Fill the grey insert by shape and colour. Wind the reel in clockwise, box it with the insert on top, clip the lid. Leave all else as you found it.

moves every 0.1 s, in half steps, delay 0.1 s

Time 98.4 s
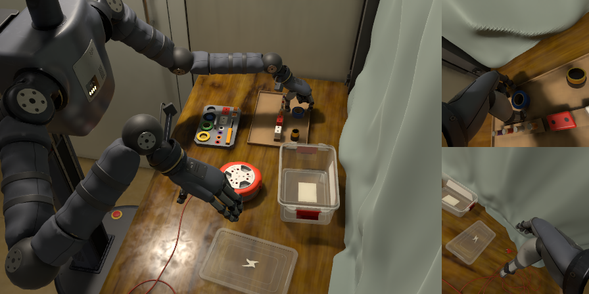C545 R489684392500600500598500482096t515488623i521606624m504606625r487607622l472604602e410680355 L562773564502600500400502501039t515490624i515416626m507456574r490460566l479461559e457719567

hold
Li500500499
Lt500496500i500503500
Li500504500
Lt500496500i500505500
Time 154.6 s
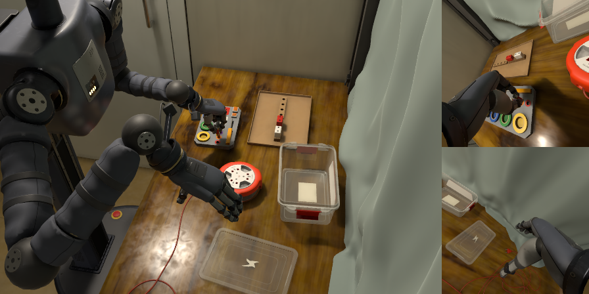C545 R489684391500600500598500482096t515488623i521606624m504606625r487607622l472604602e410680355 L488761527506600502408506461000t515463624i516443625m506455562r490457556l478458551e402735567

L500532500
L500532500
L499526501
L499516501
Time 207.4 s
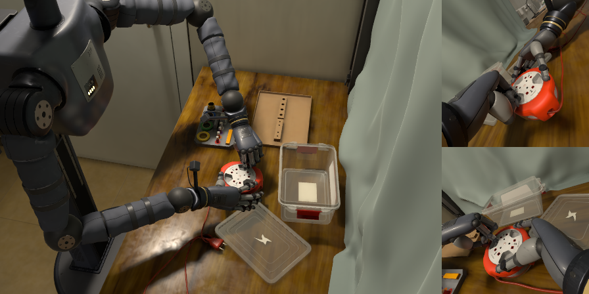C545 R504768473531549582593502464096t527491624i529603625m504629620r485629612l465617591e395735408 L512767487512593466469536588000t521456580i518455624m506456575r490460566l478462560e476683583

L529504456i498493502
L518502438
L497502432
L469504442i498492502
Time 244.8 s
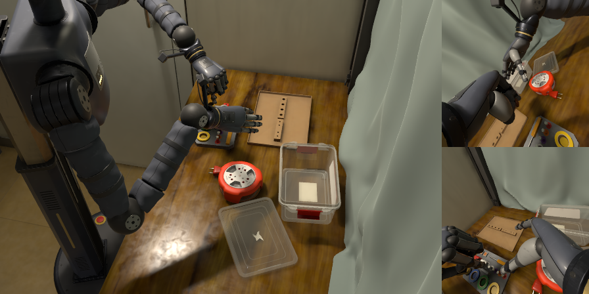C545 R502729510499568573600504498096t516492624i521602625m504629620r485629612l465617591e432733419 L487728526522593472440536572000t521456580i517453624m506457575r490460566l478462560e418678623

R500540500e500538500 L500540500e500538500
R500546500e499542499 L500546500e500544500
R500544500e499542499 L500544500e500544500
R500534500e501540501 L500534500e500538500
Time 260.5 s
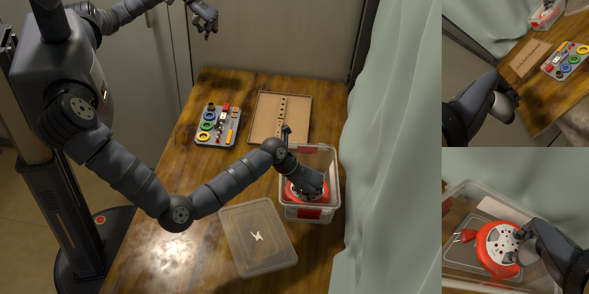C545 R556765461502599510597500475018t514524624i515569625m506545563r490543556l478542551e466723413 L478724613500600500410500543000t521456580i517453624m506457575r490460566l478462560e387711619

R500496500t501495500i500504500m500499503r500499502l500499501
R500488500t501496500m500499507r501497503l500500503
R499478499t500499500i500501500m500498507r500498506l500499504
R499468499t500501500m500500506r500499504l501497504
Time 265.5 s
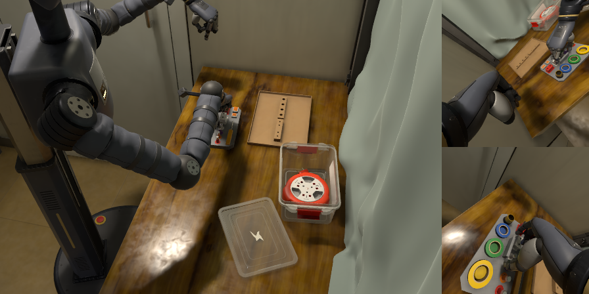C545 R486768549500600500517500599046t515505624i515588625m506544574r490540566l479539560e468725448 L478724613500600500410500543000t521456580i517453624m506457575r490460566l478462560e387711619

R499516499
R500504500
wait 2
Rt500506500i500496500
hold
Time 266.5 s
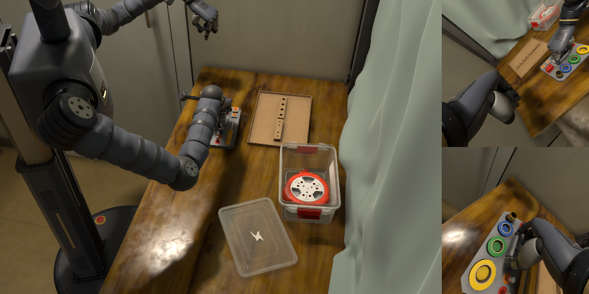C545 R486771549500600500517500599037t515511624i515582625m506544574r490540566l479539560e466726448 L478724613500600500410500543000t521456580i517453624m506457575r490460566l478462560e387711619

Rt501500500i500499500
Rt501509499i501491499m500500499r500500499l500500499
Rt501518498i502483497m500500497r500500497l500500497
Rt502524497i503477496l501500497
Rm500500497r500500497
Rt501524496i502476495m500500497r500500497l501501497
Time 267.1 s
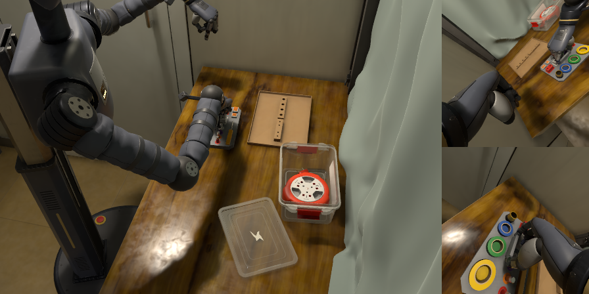C545 R486771549500600500517500599033t515513624i515579625m506544572r490540564l479539557e466726448 L478724613500600500410500543000t521456580i517453624m506457575r490460566l478462560e387711619

Rm500500497
Rm500500497r500500497l500500498
Rt502524496m500500497r500501497l500500498
R500492500
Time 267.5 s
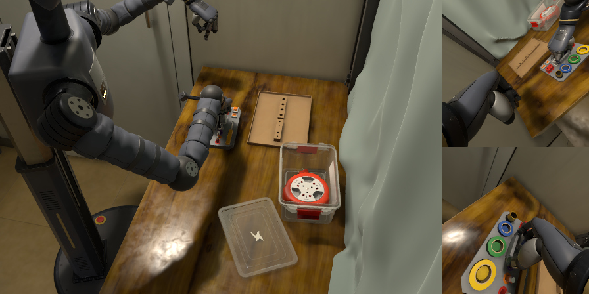C545 R486771549500600500517500599032t515514624i515579625m506544568r490540560l479540554e466726448 L478724613500600500410500543000t521456580i517453624m506457575r490460566l478462560e387711619

R500478500m500500497r500501497l500501498
R505458494
R516438482m500500497r500501498l500501498
R527428470
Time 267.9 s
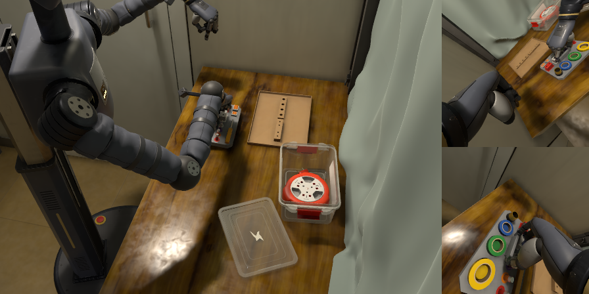C545 R487765548500600500517500599033t515514624i515579625m506544565r490541557l479541552e468725447 L478724613500600500410500543000t521456580i517453624m506457575r490460566l478462560e387711619

R536430460500498500500
R543434453499498499500m500501499r499502499l500501500
R544434451
R541434451
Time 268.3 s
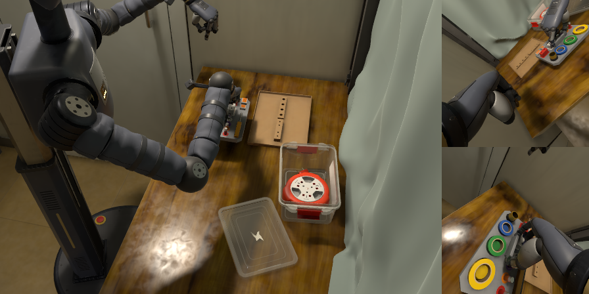C545 R495750539501600500516500599033t515514624i514579625m506544563r490543556l478542551e473719441 L478724613500600500410500543000t521456580i517453624m506457575r490460566l478462560e387711619

R540436453501498499500
R543438450500498497500
R548444447
R552460442499498499500
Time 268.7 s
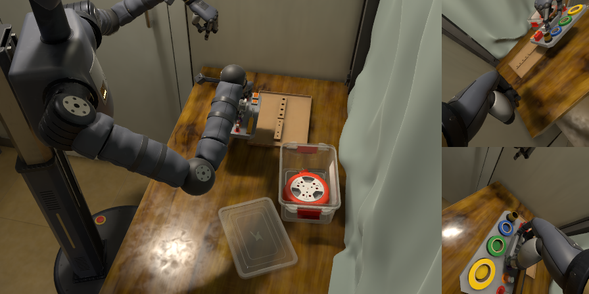C545 R505737528503600500515500599033t515514624i514579625m506545562r490543556l478542551e478713433 L478724613500600500410500543000t521456580i517453624m506457575r490460566l478462560e387711619

R555478436
R559492432500498497500t500524495
R560498430
R559500432
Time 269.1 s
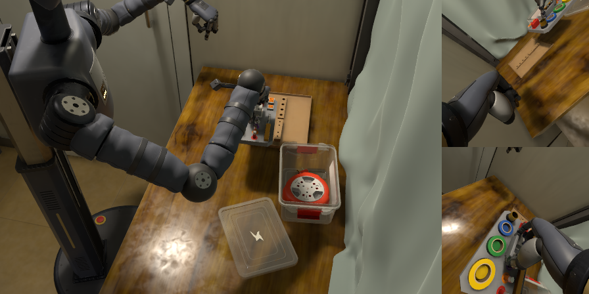C545 R518733514504600499514500599033t515514624i514579625m506545562r490543556l478542551e480708425 L478724613500600500410500543000t521456580i517453624m506457575r490460566l478462560e387711619

R559500435499498499500
R560500433
R559500432500498497500
R559500432
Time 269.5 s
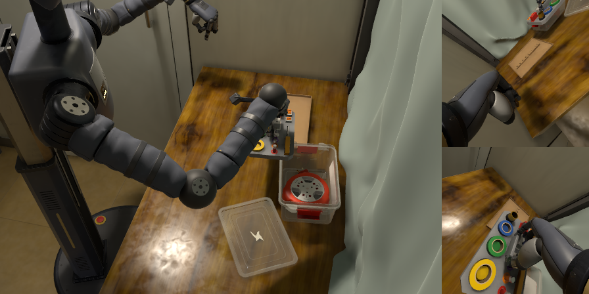C545 R531734499504600499513500599033t514514624i514579625m506545562r490543556l478542551e480706418 L478724613500600500410500543000t521456580i517453624m506457575r490460566l478462560e387711619

R558500433500498497500
R559498432498498496500
R558498433
R556500435
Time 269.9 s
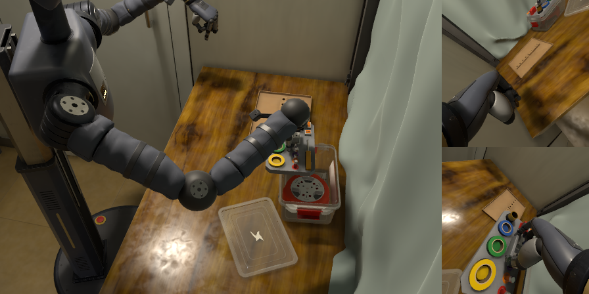C545 R544734485507600499511500599033t514514624i514579625m506545562r490543556l478542551e480703414 L478724613500600500410500543000t521456580i517453624m506457575r490460566l478462560e387711619

R552500439500498497500
R540506453
R525510472
R512512487499500499500
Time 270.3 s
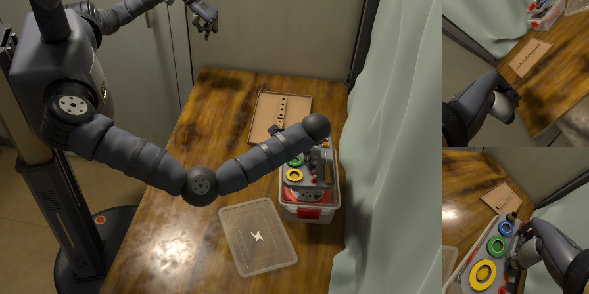C545 R554735473507600499510500599033t514514624i514579625m506545562r490543556l478542551e482699415 L478724613500600500410500543000t521456580i517453624m506457575r490460566l478462560e387711619

hold
R499500499
hold
hold
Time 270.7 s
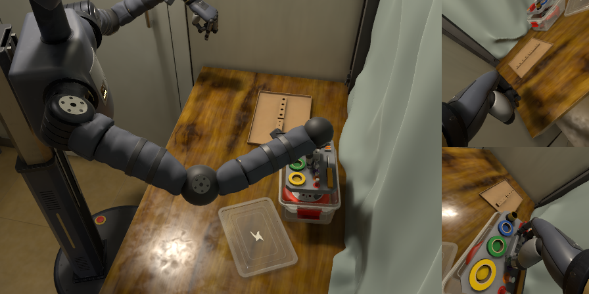C545 R555737472508600498510501599033t514514624i514579625m506545562r490543556l478542551e482699415 L478724613500600500410500543000t521456580i517453624m506457575r490460566l478462560e387711619

R499516499
R499536499500500503500
R499548499e496512504
R500548500e496512502
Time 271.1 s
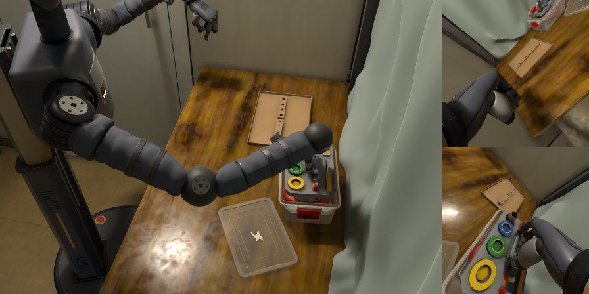C545 R555743471506600499510501599033t514514624i514579625m506545562r490543556l478542551e482701416 L478724613500600500410500543000t521456580i517453624m506457575r490460566l478462560e387711619

R500550497
R499548499
R497538500
R499526501
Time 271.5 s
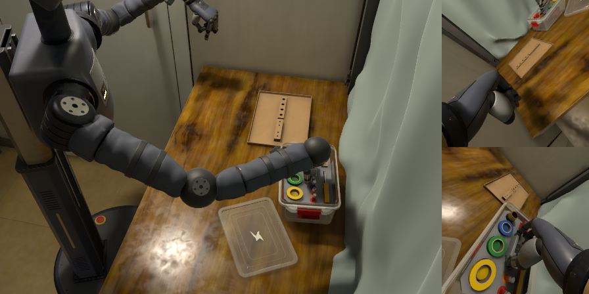C545 R555754471506600498510501599033t514514624i514579625m506545562r490543556l478542551e481704417 L478724613500600500410500543000t521456580i517453624m506457575r490460566l478462560e387711619

R499512501
hold
hold
hold
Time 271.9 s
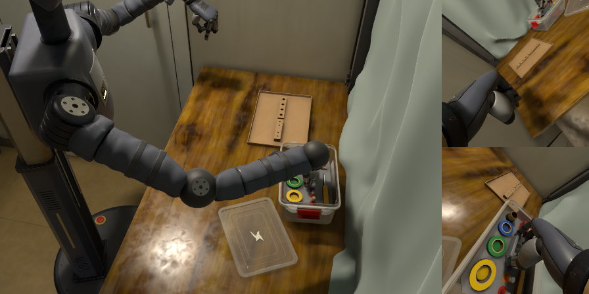C545 R555757471507600499510501599033t514514624i514579625m506545562r490543556l478542551e480705418 L478724613500600500410500543000t521456580i517453624m506457575r490460566l478462560e387711619

Rt501512499i502488499
Rt500499500i500499500
Rt500498500i500501500
Rt500498500i499503500
Rt500497500i500503500
R501498499t500493500i500507500m500499503r500499502l500499501
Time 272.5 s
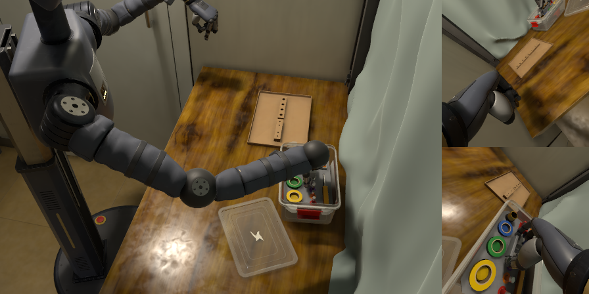C545 R555756471507600499510501599037t514511624i514582625m506545562r490543556l478542551e480705418 L478724613500600500410500543000t521456580i517453624m506457575r490460566l478462560e387711619

R501488499t500495500i500505500m500499507r501496504l501498505
R500476500t501497500m500498507r500499505l500499503
R499460499m500499507r500499503l501499505
R497446500i501500500m500500505r500501504l501499504
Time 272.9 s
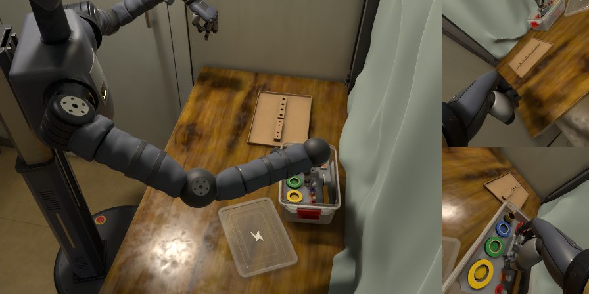C545 R555753471507600498510501599044t515506624i514587625m506543569r490541560l478540555e481704418 L478724613500600500410500543000t521456580i517453624m506457575r490460566l478462560e387711619

R500442500r500500504
R500448500m500501502l500499502
R500470500r500500502l500500501
R500490500r500500502l500500501
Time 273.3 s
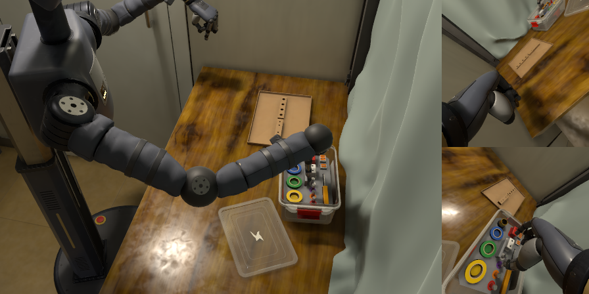C545 R555741471507600499510501599044t515506624i515587625m506544574r490541564l479539559e482701415 L478724613500600500410500543000t521456580i517453624m506457575r490460566l478462560e387711619

hold
Rr500499501
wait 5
Lt500500502i500496501
Lt499501515i498482504
Lt497517537i497461504
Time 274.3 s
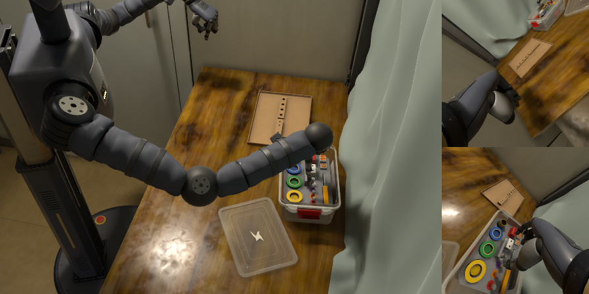C545 R555741471507600499510501599045t515506624i515587625m506544574r490540566l479539560e482700415 L478724613500600500410500543000t521456581i517452624m506457575r490460566l478462560e387711619

R500500500 Lt495544541i498453501
Lt495554526i499457496l501499500
Lt497539508
Lt499519498
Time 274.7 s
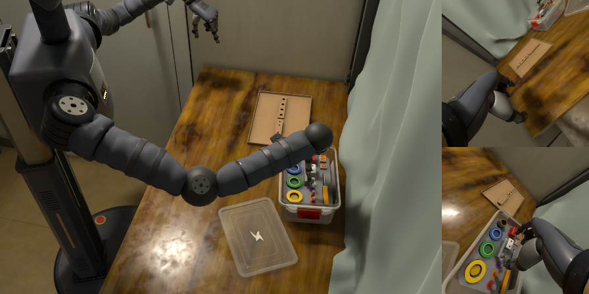C545 R555741471507600499510501599045t515506624i515587625m506544574r490540566l479539560e482700415 L478724613500600500410500543057t516501625i515403626m506457575r490460566l478461560e387711619

hold
hold
R500500500
hold
hold
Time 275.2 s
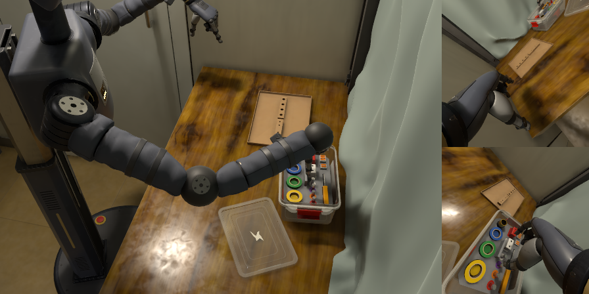C545 R555741471507600499510501599045t515506624i515587625m506544574r490540566l479539560e482700416 L478724613500600500410500543071t515512623i515396624m506457575r490460566l479461560e387711619

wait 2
Re496514513
Re495522520
Re495522523
R500500500e497520521
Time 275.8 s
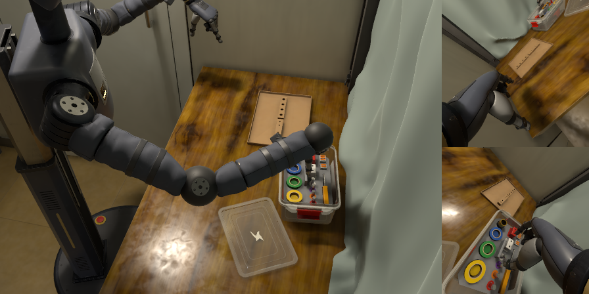C545 R555741471507600499510501599045t515506624i515587625m506544574r490540566l479539560e481703418 L478724613500600500410500543071t515512623i515396624m506457575r490460566l479461560e387711619

Re498512511
hold
hold
hold
hold
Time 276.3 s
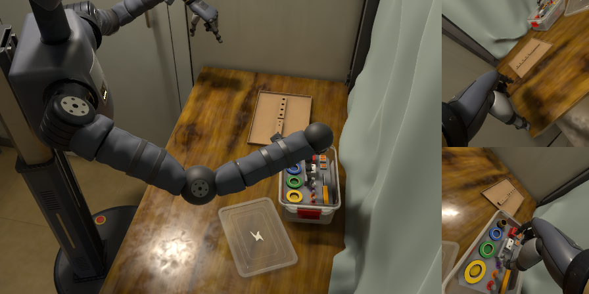C545 R555741471507600499510501599045t515506624i515587625m506544574r490540566l479539560e481705421 L478724613500600500410500543071t515512623i515396624m506457575r490460566l479461560e387711619

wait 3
R499498499t500499500i500502500 L501500496t500498501i500501500
R495488490500506503500t500494500i500507500 L505506477499496501500t500489502i500509501
R492478479500510506500 L509512454496494502500i500505501
R487480461502518507500 L515516430494490503500t500493501i500501500
R482488449503524511500 L518520411492486503500t500497500
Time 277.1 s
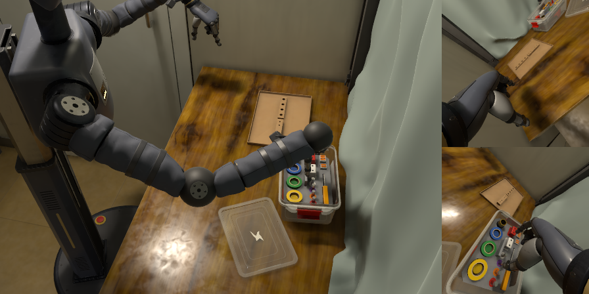C545 R554738469505600498514501599052t515501624i515593625m506544574r490540566l479539560e480705418 L479726608499600498409500541057t515503625i515406627m506457575r490460566l479461560e388712619

R479496440504528514500 L519524401492486503500
R477498439505528512500 L520524400490486502500i500496498
R477502439505528512500 L520524400490486502500e534542466
R477500439506530514500 L519526399490486502500t500501500i500494499e538546458
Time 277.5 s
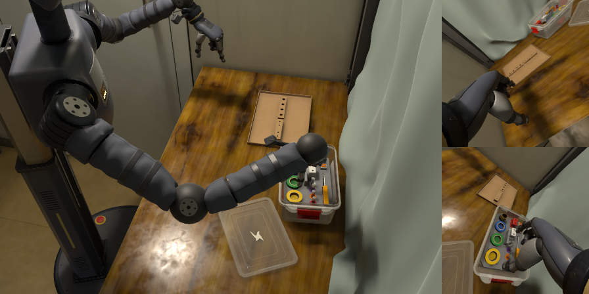C545 R550737457496600501534500594054t515500624i515594625m506544574r490540566l479539560e475708408 L483731587497600492405500531054t515500625i515407627m506457575r490460566l479461560e393718615

R477500436506530514500 L522526398490484502500t500496500i500497499m500500499r500500499l500500499e539544454
R477502436508528512500 L522524398490484502500t499500500i500495499e540542450
R476500438508528512500 L519524399490486502500i500498499e538544446
R476500438508530512500 L519526399490486502500t500502500
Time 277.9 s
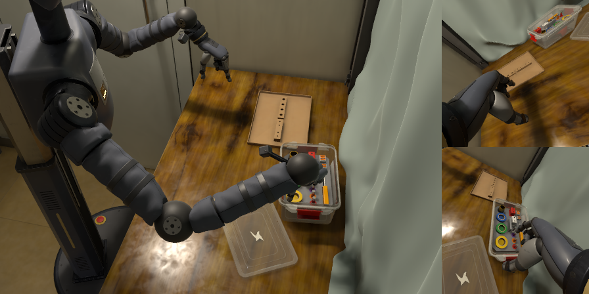C545 R544737443488599508554500584054t515500624i515594625m506544574r490540566l479539560e467711397 L488736564497599484402500519053t515499625i515406627m506456574r490460566l478461559e401728605

R476500438509530511500 L520524400490486499500i500500499m500500501r500500501
R477500436510530509500 L520524400490486499500i500502499
R475500435510528509500 L519526399490486499500t500497500i500502500m500500501r500500501
R474502436510528509500 L519526399490484499500t500489501i500509502m500500497r500500498l501500498
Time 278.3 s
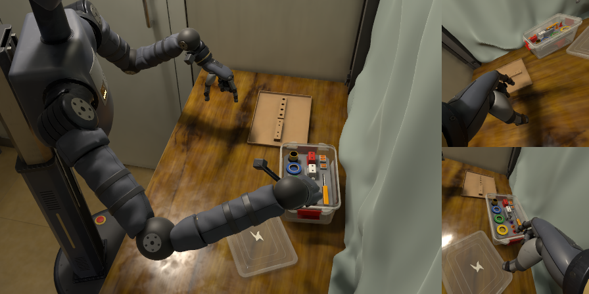C545 R539737430483597518572500570054t515500624i515594625m506544574r490540566l479539560e457712387 L492742542498597476400500509055t515501625i515404626m506457574r490460566l478461559e410737591

R476502438510530509500 L519526399490484499500t500498500i500503500m500500499r500500499l501500500
R476500438512530508500 L519526401492486500500t500495500i500508500m500500498r500500498l500500499
R474500436513528506500 L518526400490486499500t500504499i500495499m500500501r500500501l500500501
R474504436512528505500 L519524399490486499500t500505499i500495499m500500501l500500501e524508446
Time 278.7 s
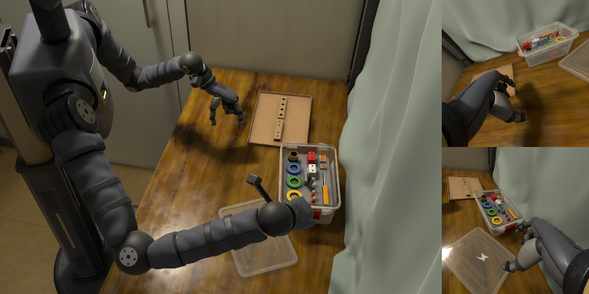C545 R533737416482593531586499552054t515500624i515594625m506544574r490540566l479539560e447712378 L497748519501595469400500497047t515495625i515411626m506457573r490460565l479461558e415743573

R474516436512528505500 L519524399490486499500e538492473
R476532440512528505500 L519526401491484498500m500500501e544488475
R484558458509520505500 L519528401490484496500e530496452
R490580478506510503500 L519526401489486498500e515504427
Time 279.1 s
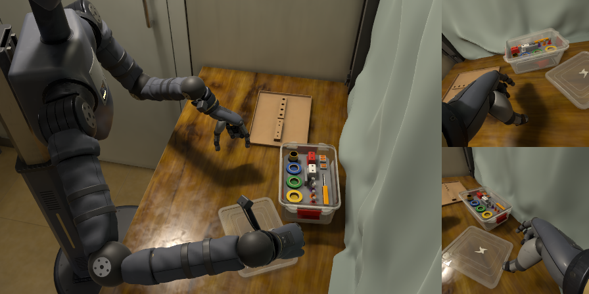C545 R528740403487589543595499532054t515500624i515594625m506544574r490540566l479539560e434713372 L501753496506593463401500486053t515500624i515406625m506457574r490460566l479461559e422743564

R497590492 L519528399489486498500e510502417
R499590499 L518532403491486498500e522492439
R499580501 L513544426494488497500e531486472
R500566503 L509554451494492497500e528486493
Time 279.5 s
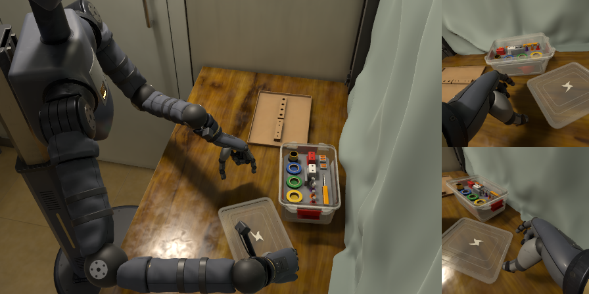C545 R527759400488588546596499528054t515500624i515594625m506544574r490540566l479539560e431719376 L506760474511590457403500475054t515500624i515406625m506457574r490460566l479461559e427743548

R500546503 L504550474e522488506
R500530500 L502538491e518490513
R500516500 L500522500e509494511
Le503498506
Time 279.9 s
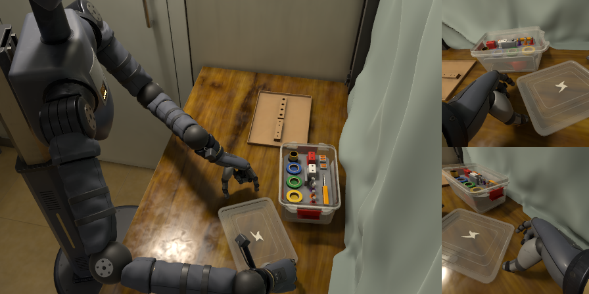C545 R527770400488588546596499528054t515500624i515594625m506544574r490540566l479539560e432723380 L507770467514588455404501472054t515500624i515406625m506457574r490460566l479461559e432740548

hold
hold
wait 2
L500498503
hold
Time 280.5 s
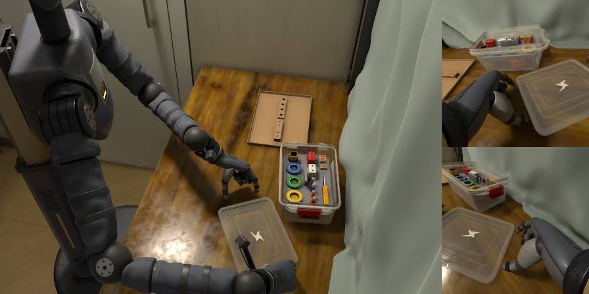C545 R527771400488588545596499528054t515500624i515594625m506544574r490540566l479539560e432723380 L507771467514588455404501472054t515500624i515406625m506457574r490460566l479461559e432740549

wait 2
Lm499501496r500500497l500500497
hold
Lr500500497
Lm500500496r500501497l501501498
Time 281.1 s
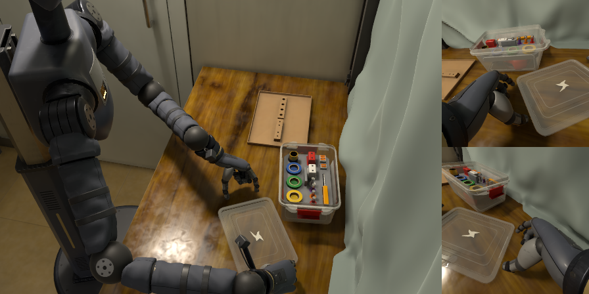C545 R527771400488588545596499528054t515500624i515594625m506544574r490540566l479539560e432723380 L507771467514588455404501472053t515500624i515406625m505457571r490460564l478461557e432740549

Lm500500496
Lm500501497r500501498
Lm500501498r500501498l500501499
Lm500502498r500501498
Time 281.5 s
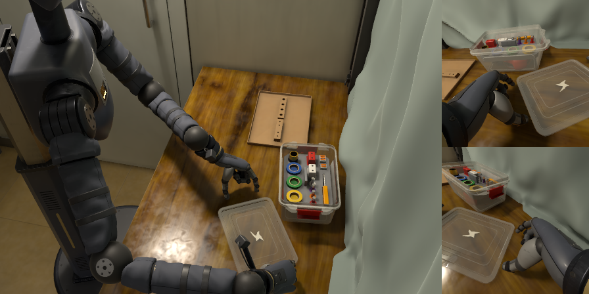C545 R527771400488588545596499528054t515500624i515594625m506544574r490540566l479539560e432723380 L507771467514588455404501472053t515500624i515406625m505458567r490461561l479462555e432740549

Lm500501498r500501498
Lm500501498
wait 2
Rm499499495r500499496l500499497
hold
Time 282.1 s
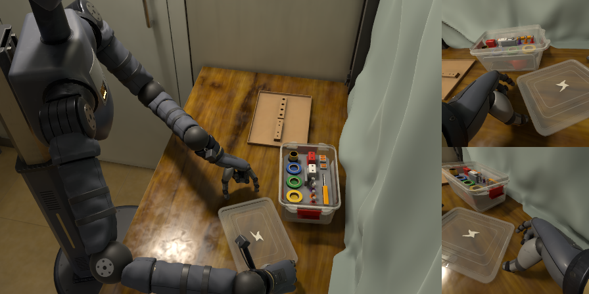C545 R527771400488588545596499528054t515500624i515594625m506544574r490540566l479539560e432723380 L507771467514588455404501472052t515500624i515406625m505459564r491462559l479462554e432740549

Rm499499495r500499496l501499497
Rm500499496r500499496l501499497
Rm500498496
Rr500499497
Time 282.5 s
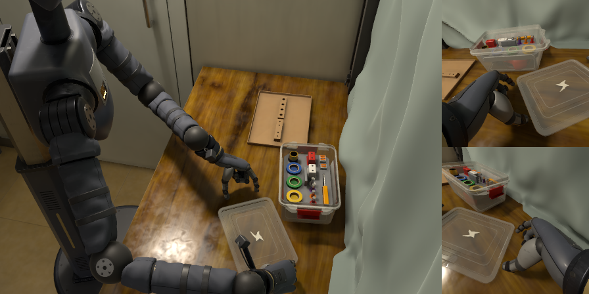C545 R527771400488588545596499528053t515500624i515594625m505543568r490539561l479538556e432723380 L507771467514588455404501472052t515500624i515406625m505460564r491462559l479462554e432740549

Rm500498497
hold
hold
R500506500499500501500 L501506501
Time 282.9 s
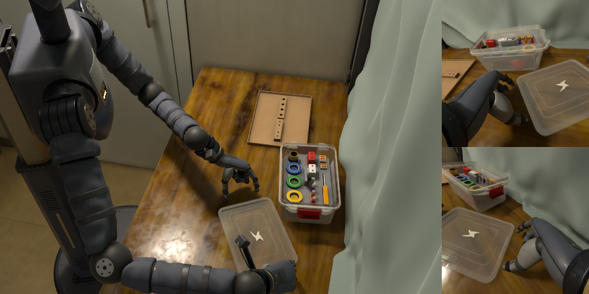C545 R527771400488588545596499528052t515500624i515594625m505540564r491538559l479537554e432723380 L507771467514588455404501472052t515500624i515406625m505460564r491462559l479462554e432740549

R501512501 L501512501499498501500
R501520501 L501520501
R499524501 L501524499
R499520501 L500522497
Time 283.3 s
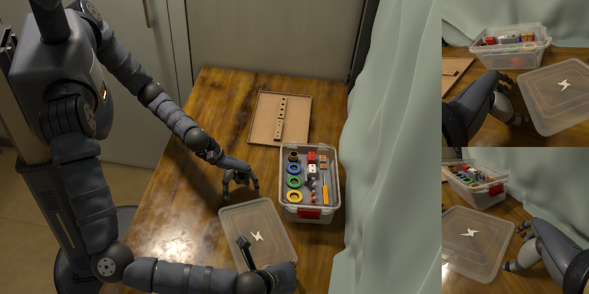C545 R527773400487588545596500528052t515500624i515594625m505540564r491538559l479537554e433724381 L508773467514588455404500471052t515500624i515406625m505460564r491462559l479462554e432740549

R500514503 L500514497
R499506507 L503506494e510494498
R496502513 L504502490e517488499
R495500514 L504500487e520488496
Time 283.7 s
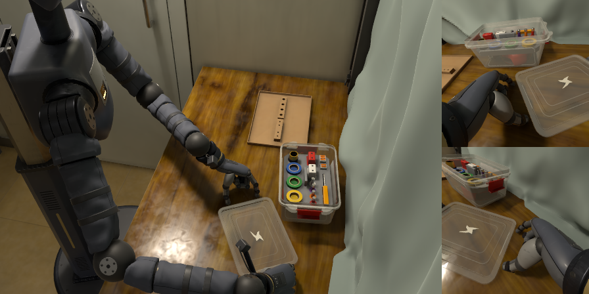C545 R527776401487588545596500528052t515500624i515594625m505540564r491538559l479537554e433725382 L508777466514588455404500471053t515500624i515406625m505460564r491462559l479462554e432740548

R495500514 L502500486e517490493
L502502489
Lt503499501
Lt505499501
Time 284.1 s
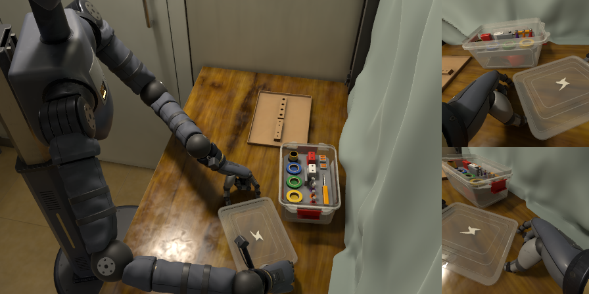C545 R526776403487589544596500527052t512500624i513594625m505540564r491538559l479537554e432725382 L509776465513588455404500471053t512501624i513406625m505460564r491462559l479462554e435738548

hold
R496502507 L498502493
R486494506t504499500 L487494491e506496505
R472482504 L474482490e512492514
R455464499 L458460487t505500500e505498512
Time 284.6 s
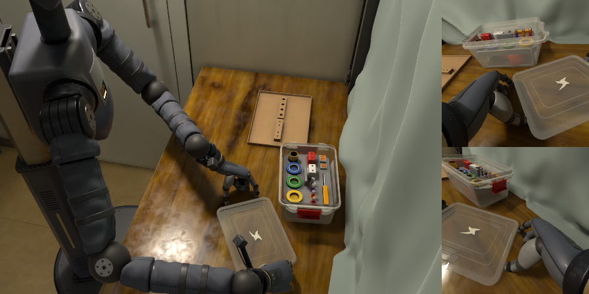C545 R524775403487589544596500527052t511500624i513594625m505540564r491538559l479537554e431725382 L507776464513589455404500471053t512500624i513406625m505460564r491462559l479462554e435737549

R446446500 L448442486e496502504
R460428502 L464426489e504496498
R483416504 L487414491i502501501e519488493
R497412506 L500410492e539472495
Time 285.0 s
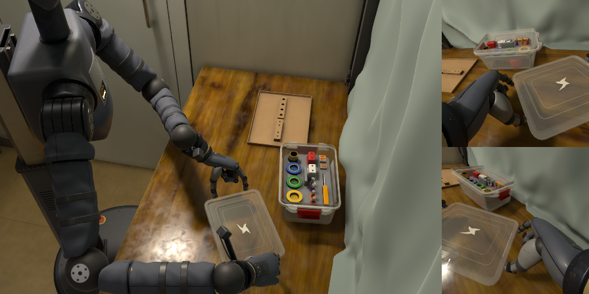C545 R516762401488589544596499527052t511500624i513594625m505540564r491538559l479537554e421721375 L499763463514588455404500471053t511501624i513406625m505460564r491462559l479462554e436737551

R500412508 L504408496e551460500
R504414514503500503500 L511410502500504500500e547460502
R512424522501504501500 L526420513500506500500e539464508
R530450538501508501500 L551448530497510500500
